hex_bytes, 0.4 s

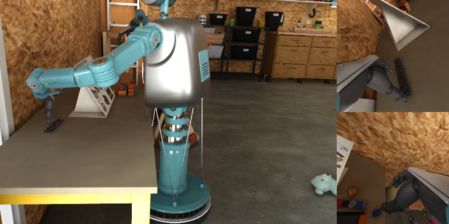R -284 185 1983, 0 100 0, -90 -1 43, 59, tips 15 10 125, 21 84 125, 4 83 125. L -507 446 1214, 0 100 -1, 26 -1 -97, 49, tips 15 -2 127, 15 -89 124, 6 -44 74. Base. Camera 1223, 1 31 95, 100 -5 0

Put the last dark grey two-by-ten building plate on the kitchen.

80080080080080080063A80080080080080080080080080084C6FC7CE80A7F51929F980678B77380786976F800800800800800800
